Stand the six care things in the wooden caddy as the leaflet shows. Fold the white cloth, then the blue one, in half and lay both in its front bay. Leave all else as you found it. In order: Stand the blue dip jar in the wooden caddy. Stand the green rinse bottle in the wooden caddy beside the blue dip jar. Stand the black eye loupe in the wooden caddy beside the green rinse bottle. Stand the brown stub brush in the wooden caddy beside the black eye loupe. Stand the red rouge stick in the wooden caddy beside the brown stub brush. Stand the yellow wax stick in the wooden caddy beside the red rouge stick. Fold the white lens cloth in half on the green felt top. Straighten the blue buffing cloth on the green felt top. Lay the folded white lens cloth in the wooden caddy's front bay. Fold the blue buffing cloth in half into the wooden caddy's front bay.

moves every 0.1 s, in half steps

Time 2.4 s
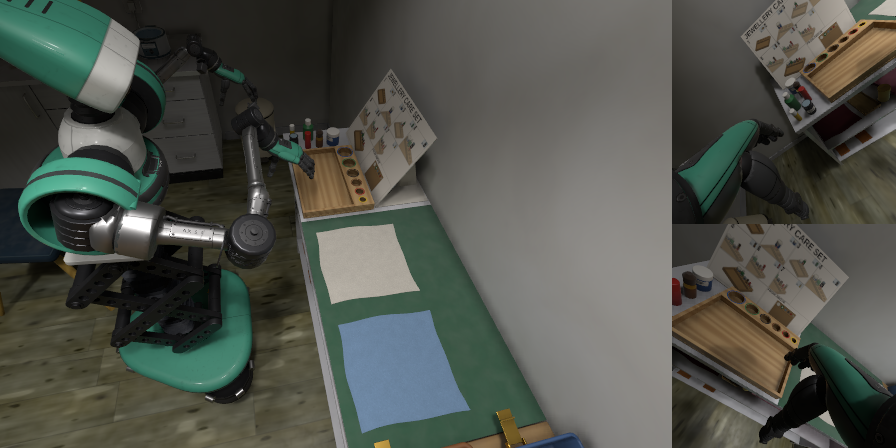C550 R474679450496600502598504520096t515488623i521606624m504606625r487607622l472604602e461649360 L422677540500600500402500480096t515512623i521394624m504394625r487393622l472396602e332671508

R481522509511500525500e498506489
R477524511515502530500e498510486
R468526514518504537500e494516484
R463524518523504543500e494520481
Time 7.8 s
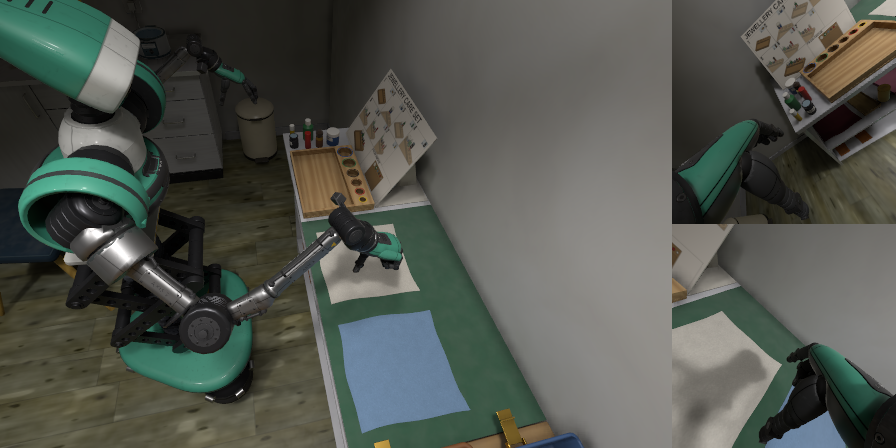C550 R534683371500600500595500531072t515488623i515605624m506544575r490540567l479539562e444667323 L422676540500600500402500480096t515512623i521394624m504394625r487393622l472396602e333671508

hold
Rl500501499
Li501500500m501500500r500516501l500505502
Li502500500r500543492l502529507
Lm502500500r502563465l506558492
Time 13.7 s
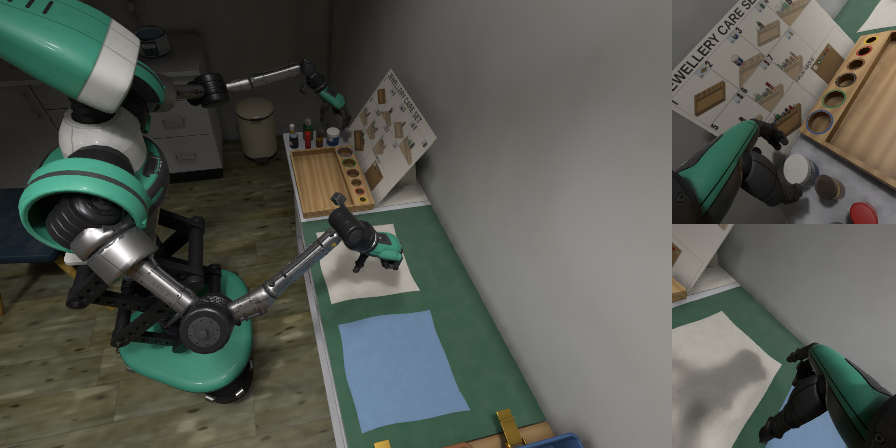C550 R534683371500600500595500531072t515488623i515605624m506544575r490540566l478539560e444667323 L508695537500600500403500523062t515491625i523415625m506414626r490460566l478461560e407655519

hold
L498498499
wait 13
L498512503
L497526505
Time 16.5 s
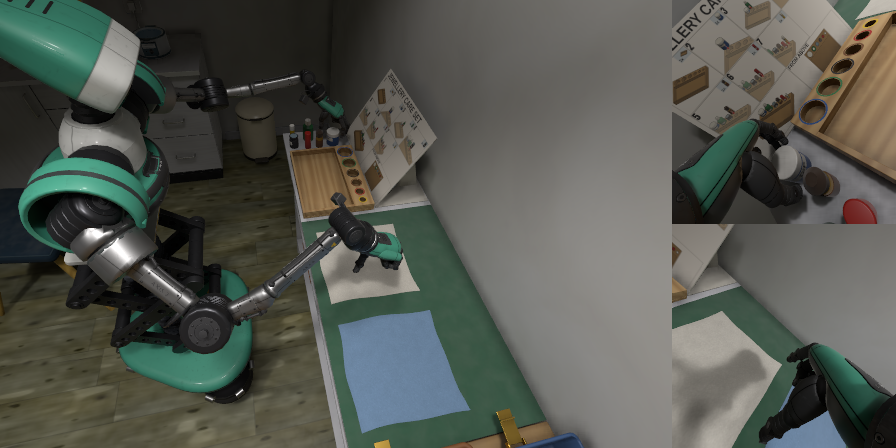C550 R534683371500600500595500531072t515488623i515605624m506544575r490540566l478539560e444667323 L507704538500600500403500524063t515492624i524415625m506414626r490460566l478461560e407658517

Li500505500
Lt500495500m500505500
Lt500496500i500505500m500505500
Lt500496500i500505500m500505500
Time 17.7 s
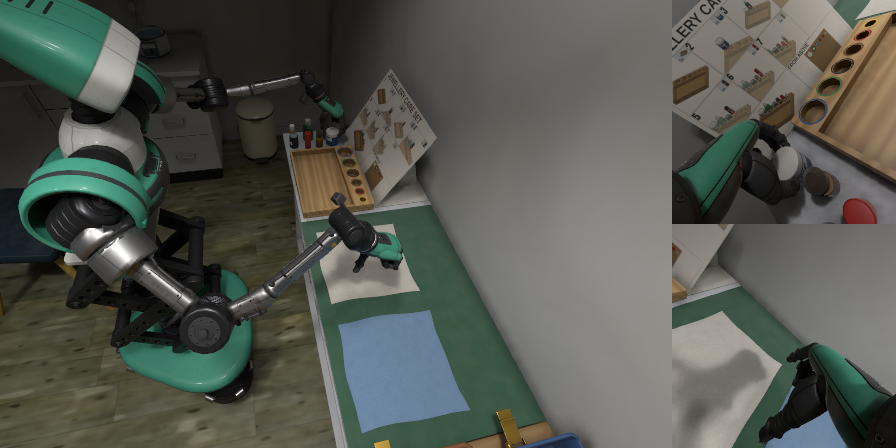C550 R534683371500600500595500531072t515488623i515605624m506544575r490540566l478539560e444667323 L507705538500600500403500523043t515483624i524425625m506425625r490460563l479461557e407658517

L500476500t501480496i499511498m500512497r500500497l501499497
L502454494501498498500
L508434481501494498500r500500497
L515430462500490500500m500511497r500500497l500500498
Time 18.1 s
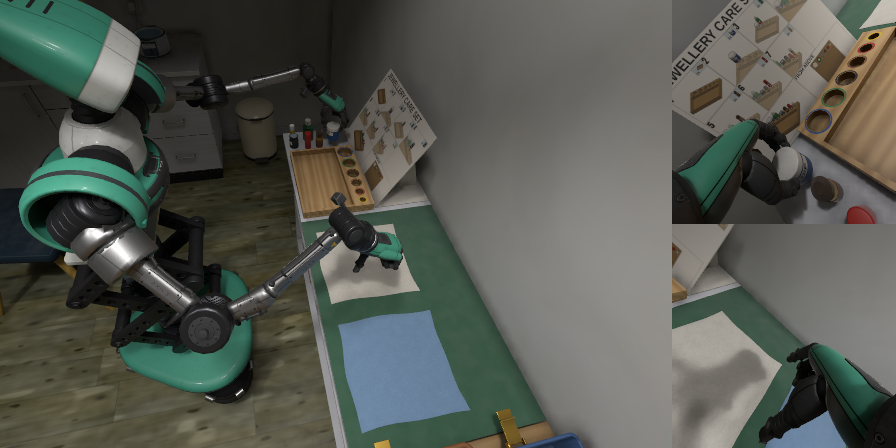C550 R534683371500600500595500531072t515488623i515605624m506544575r490540566l478539560e444667323 L509695536500600500402500521042t515483624i524426625m506426625r491460560l479460554e406657519

L528448437500486500500
L536474415500482503500t502479496r499499497l500500498
L540494410500480500500
L536506422500482500500e522506479
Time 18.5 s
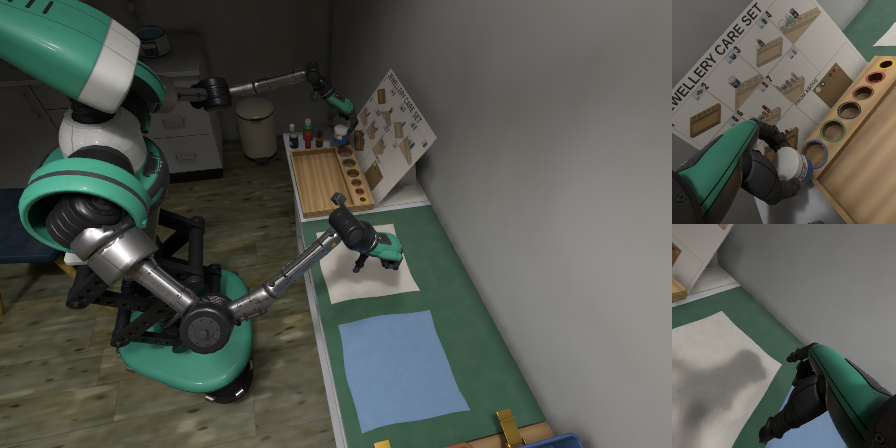C550 R534683371500600500595500531072t515488623i515605624m506544575r490540566l478539560e444667323 L516691520500600500400500509042t516483624i524426625m506426625r490459557l479460552e410657516

L524518446500486500500t501479496r500499499l500499499
L513520468500492500500
L505514486
Lr500498499l500499499
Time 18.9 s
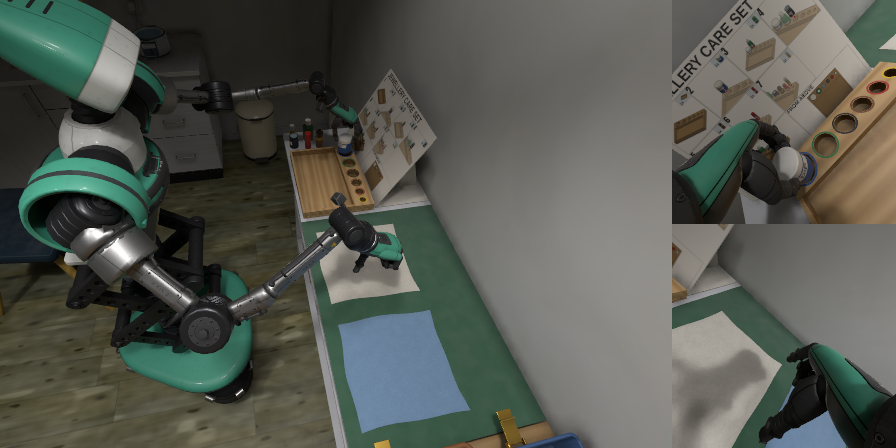C550 R534683371500600500595500531072t515488623i515605624m506544575r490540566l478539560e444667323 L519694514500600501400500504042t515483624i524426625m506426625r490458556l478459551e412658513

hold
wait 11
L501502498
L504508498
L504510498
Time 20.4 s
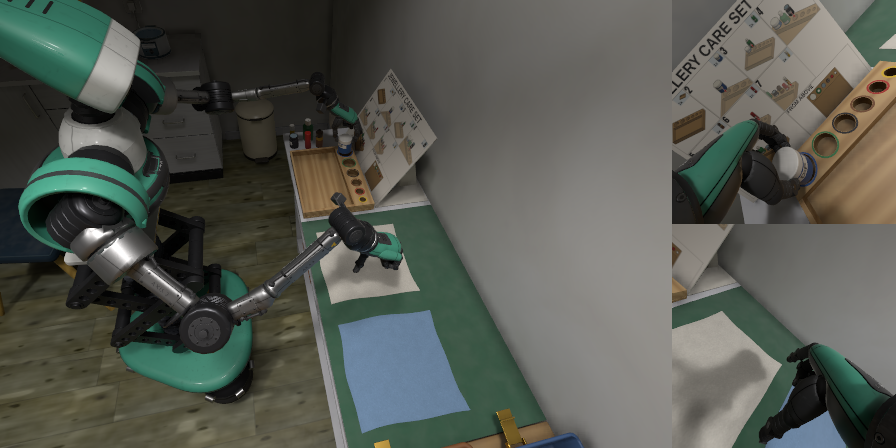C550 R534683371500600500595500531072t515488623i515605624m506544575r490540566l478539560e444667323 L519695514500600500400500504042t515483624i524426625m506426625r490457556l478458551e412659513

L501510498
L500510500
L500510500
L500510500
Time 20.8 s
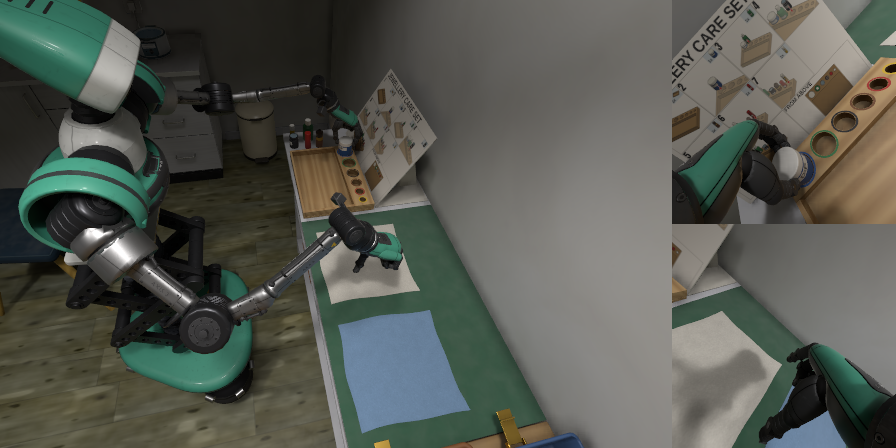C550 R534683371500600500595500531072t515488623i515605624m506544575r490540566l478539560e444667323 L519697514500600501400500504042t515483624i524426625m506426625r490457556l478458551e412659512

L500510497
L498510499
L500510500
L500510500
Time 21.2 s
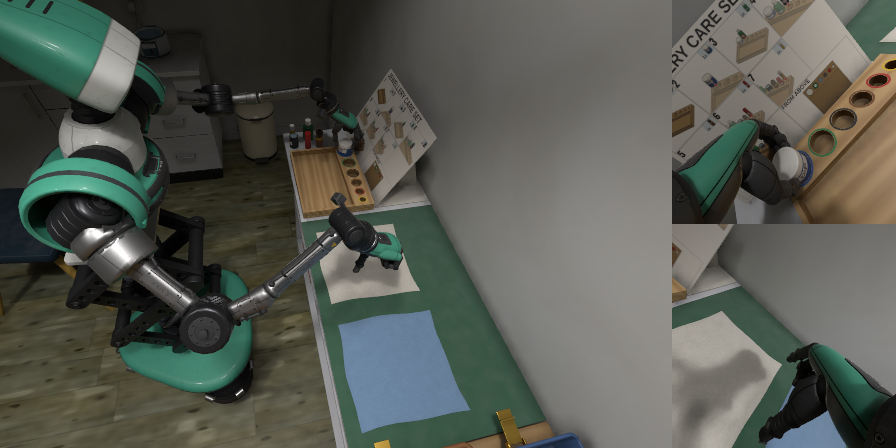C550 R534683371500600500595500531072t515488623i515605624m506544575r490540566l478539560e444667323 L519700514500600501400500504042t515483624i524426625m506426625r490457556l478458551e412660512

L501510498
L500510500
L500510500
L497510500
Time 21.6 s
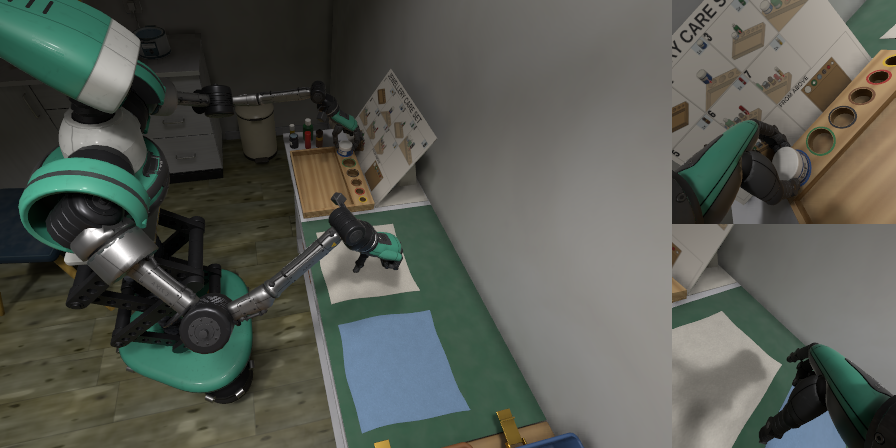C550 R534683371500600500595500531072t515488623i515605624m506544575r490540566l478539560e444667323 L519702514500600501400500504042t515483624i524426625m506426625r490457556l478458551e412661511

L498508499
hold
L500498500
L499498502
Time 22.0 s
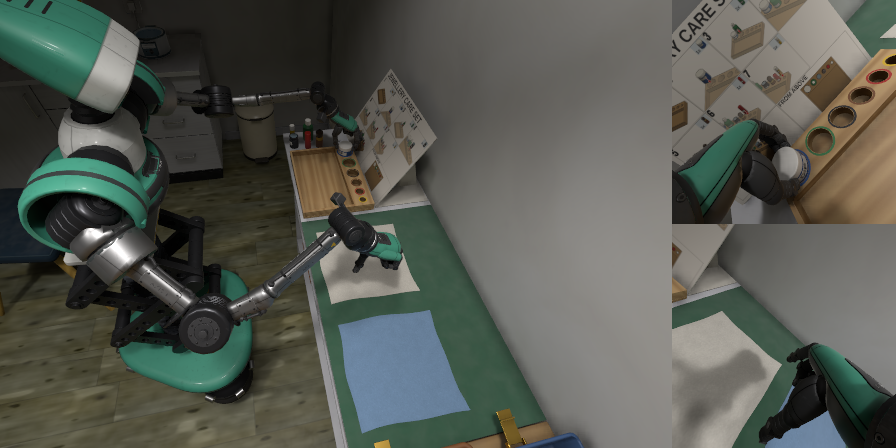C550 R534683371500600500595500531072t515488623i515605624m506544575r490540566l478539560e444667323 L519702514500600501400500504042t515483624i524426625m506426625r490457556l478458551e412661511

hold
hold
hold
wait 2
L498500499500498500500t501482497i499509499m500509498
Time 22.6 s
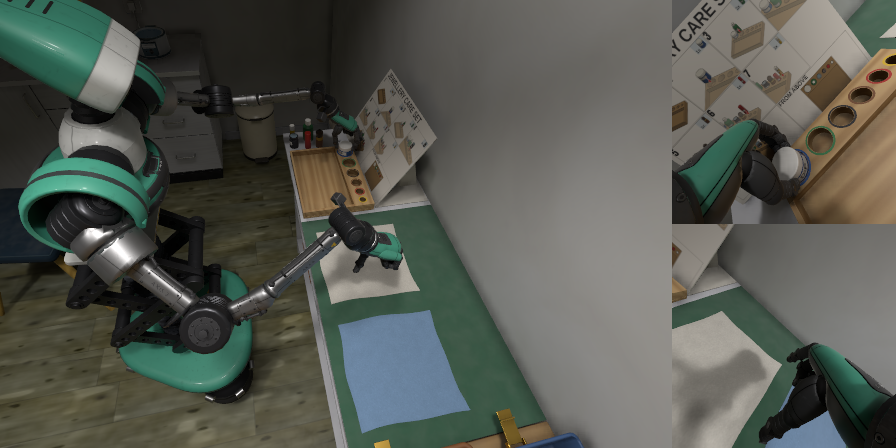C550 R534683371500600500595500531072t515488623i515605624m506544575r490540566l478539560e444667323 L519702514500600501400500504042t515483624i524426625m506426625r490457556l478458551e412661511

L498500499500496500500t500492499i500504499m500504499
L500500500500494500500t500501500i500499500m500499500
L500500500500494500500t500501500m500499500
L500500500500494500500t500502500i500498500m500498500
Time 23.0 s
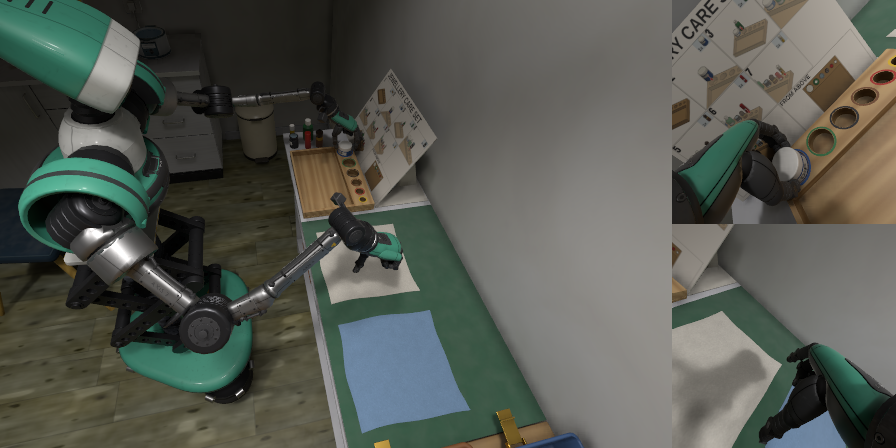C550 R534683371500600500595500531072t515488623i515605624m506544575r490540566l478539560e444667323 L519702514500600501400500500046t515485624i524424625m506424625r490457556l478458551e412661511

L497496500500494500500t500502500i500498500m500498500
L495478504t500504500i500495500m500495500
L489456509500498500500t500506500i500492500m500492500r500501502l500501501
L470444525500496500500r500502506l501502505
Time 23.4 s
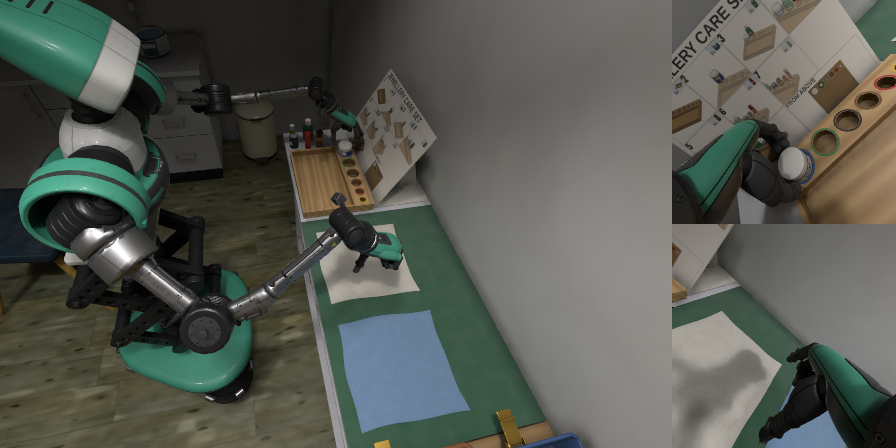C550 R534683371500600500595500531072t515488623i515605624m506544575r490540566l478539560e444667323 L518697515500600501400500498057t515490624i524418625m506418625r490457557l478459551e411660513

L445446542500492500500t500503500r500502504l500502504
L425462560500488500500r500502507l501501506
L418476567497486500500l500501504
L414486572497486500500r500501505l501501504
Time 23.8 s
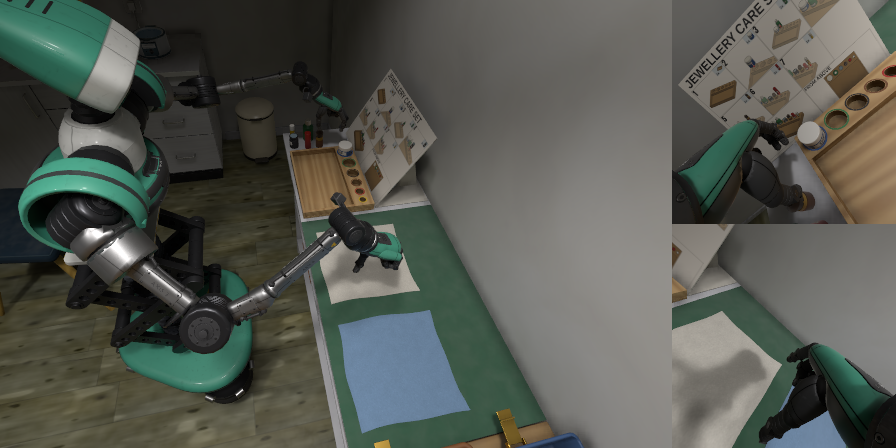C550 R534683371500600500595500531072t515488623i515605624m506544575r490540566l478539560e444667323 L503690526500600500401500489061t515492624i524416625m506415625r490460564l479461558e399659522

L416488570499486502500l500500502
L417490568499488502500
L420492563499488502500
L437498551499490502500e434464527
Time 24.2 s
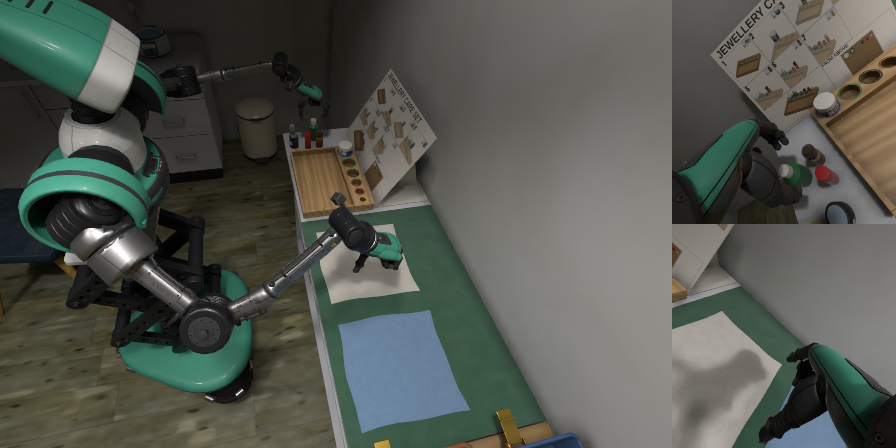C550 R534683371500600500595500531072t515488623i515605624m506544575r490540566l478539560e444667323 L487687539500600500402500480061t515492624i524416625m506415625r490460566l478461559e382654530

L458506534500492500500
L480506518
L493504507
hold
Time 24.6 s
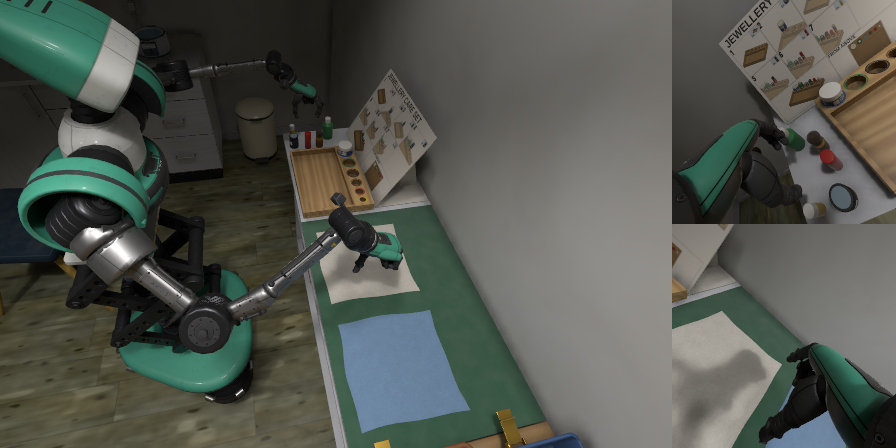C550 R534683371500600500595500531072t515488623i515605624m506544575r490540566l478539560e444667323 L483688543501600500402501478061t515492624i524416625m506415625r490460566l478461559e376650532

hold
hold
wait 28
L521498505t500498500i500503500m500502500
L543498511t500492500i500508500m500508500
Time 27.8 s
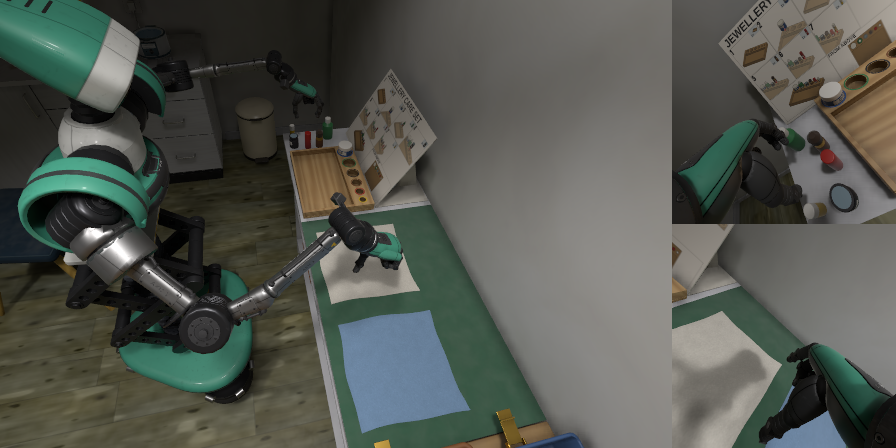C550 R534683371500600500595500531072t515488623i515605624m506544575r490540566l478539560e444667323 L484688543500600500402500478061t515492624i524416625m506415625r490460566l478461559e377651531

L572498517t500488500i500512500m500512500
L583498518t500488500i500510500m500511500
L577498516t500497500i499505500m500505500
L556498511t500497500i500502500m500503500
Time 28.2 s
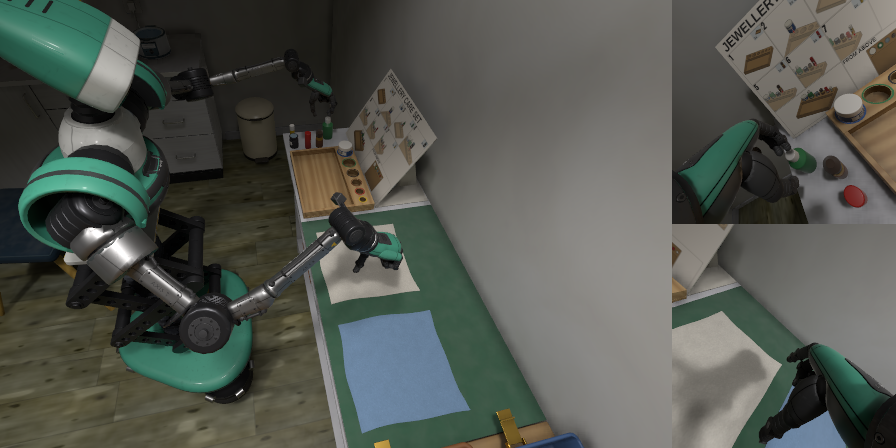C550 R535683371500600500595500531072t515488623i515605624m506544575r490540566l478539560e444667323 L499689546500600499402499478037t515480624i524428625m506427625r490460566l478461559e394655525

L530498507t500500499i500501500
Lt501492499i500504500m500505499r500500499l501500499
Lt501500500i499500500m500501500r499500500l501500500
Lt500494499i499503499m500503499r500500499
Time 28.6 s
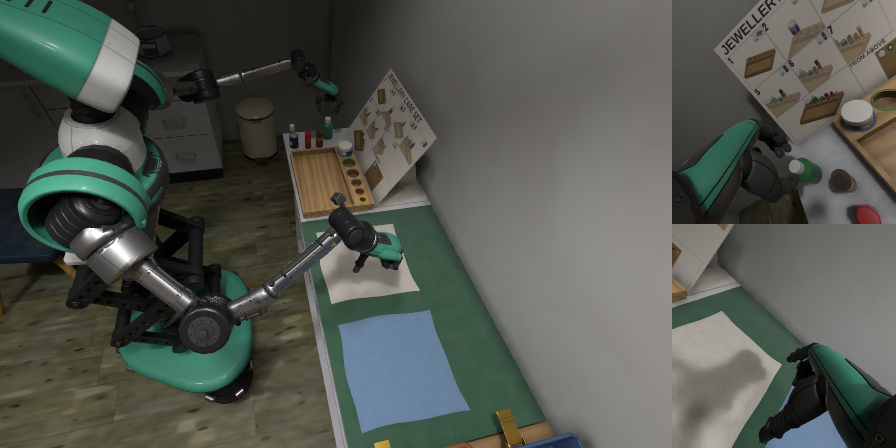C550 R534683371500600500595500531072t515488623i515605624m506544575r490540566l478539560e444667323 L503688547500600500402500478031t515476624i524430625m506431625r490460565l479461559e399655524

Lt500502500i500499500m500498500r500500501l500500501
hold
L500498500
Li500499500
hold
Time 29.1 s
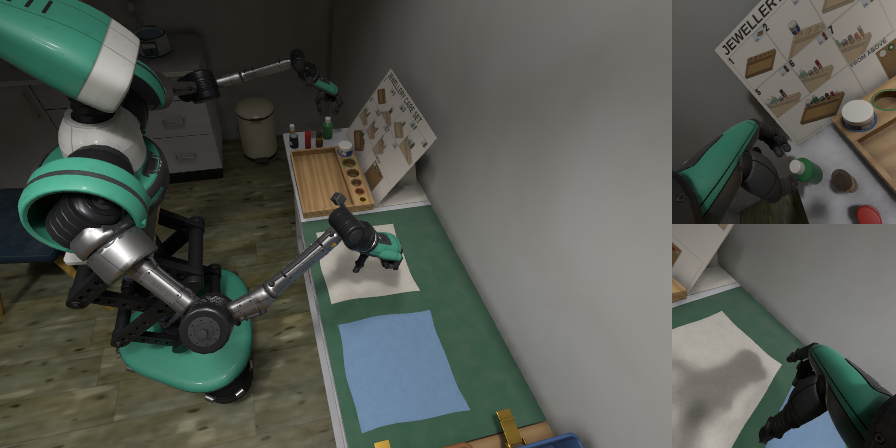C550 R534683371500600500595500531072t515488623i515605624m506544575r490540566l478539560e444667323 L503688547500600500402500478034t515478624i523429625m506429625r490460566l479461560e399655524

hold
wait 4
L498506499
L497514498
L497518498
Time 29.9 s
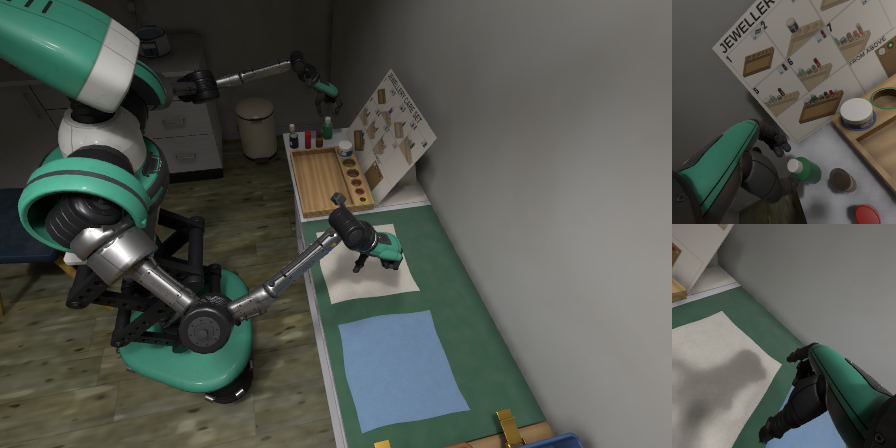C550 R534683371500600500595500531072t515488623i515605624m506544575r490540566l478539560e444667323 L502690547500600500402500478034t515478624i523429625m506429625r490460566l479461560e398655524

L498518499
L498518499
L498518499
L500518500
